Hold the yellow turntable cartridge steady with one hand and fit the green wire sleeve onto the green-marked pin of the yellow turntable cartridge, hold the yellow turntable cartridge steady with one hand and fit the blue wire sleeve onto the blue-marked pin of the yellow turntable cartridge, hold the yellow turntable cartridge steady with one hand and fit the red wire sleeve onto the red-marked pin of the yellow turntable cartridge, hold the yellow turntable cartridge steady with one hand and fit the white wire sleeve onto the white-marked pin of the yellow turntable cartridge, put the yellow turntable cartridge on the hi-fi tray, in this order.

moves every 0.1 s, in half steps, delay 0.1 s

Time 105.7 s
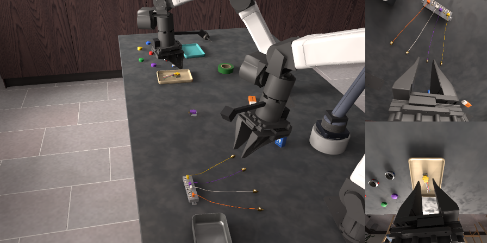C534 R499636540514599501534496406030 L536627408475597496455492589032

R546448484
R534464488
R521480493
hold
hold
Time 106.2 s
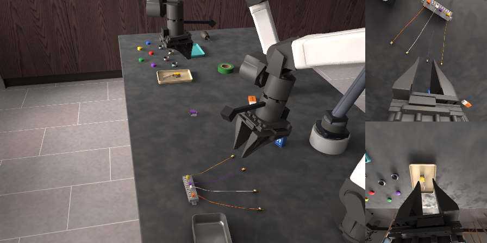C534 R505627537512599502534497406030 L536627408475597496455492589032

hold
hold
hold
hold
hold
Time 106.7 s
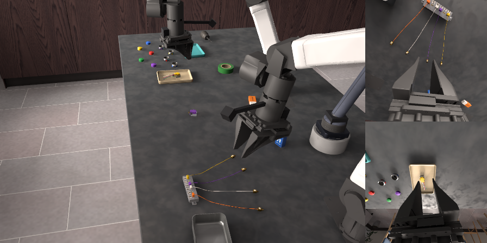C534 R506627537513599502534497406030 L536627408475597496455492589032

hold
hold
